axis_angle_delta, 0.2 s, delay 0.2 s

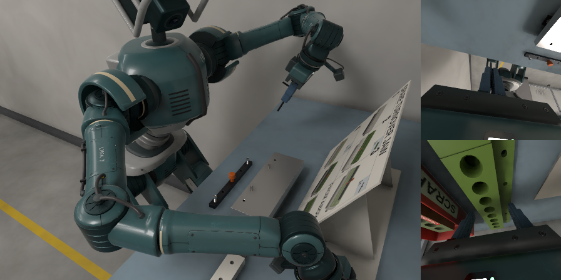R 655 -312 30, 50 3 -87, -8 100 -1, 74. L 331 179 171, -43 1 -90, 0 -100 -1, 5. Base. Camera 629 -627 586, -49 68 -55, 83 55 -6

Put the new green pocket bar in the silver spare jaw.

right position: 0.0 0.0 -0.4; rotation: 0.78 -0.42 -0.46 0.1; gripper: 3.4
left position: 0.0 0.0 0.0; gripper: 0.0
base: 0.0 0.0 0.0
